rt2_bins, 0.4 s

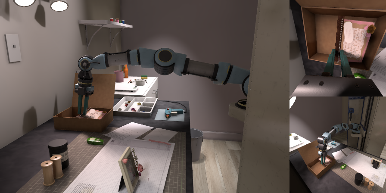R 859 -505 839, 15 -8 -99, -84 51 -17, 16. Camera 949 588 1192, -35 -90 -25, -93 36 0

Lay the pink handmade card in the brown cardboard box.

0 126 129 104 129 128 127 218
